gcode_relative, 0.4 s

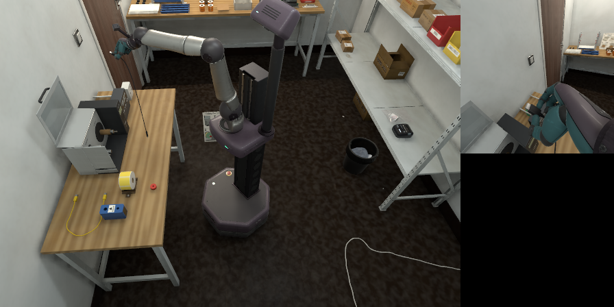R 393 -507 1338, 64 -26 -72, -37 -93 0, 7, tips 18 29 106, 18 58 107, 7 44 68, -10 41 60, -22 41 54. Base. Camera 745 831 2115, -40 -49 -77, -77 63 0

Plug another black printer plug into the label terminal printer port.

G91 G1 X0.0 Y0.0 Z0.0 A0.0 B0.0 C0.0 S5.1
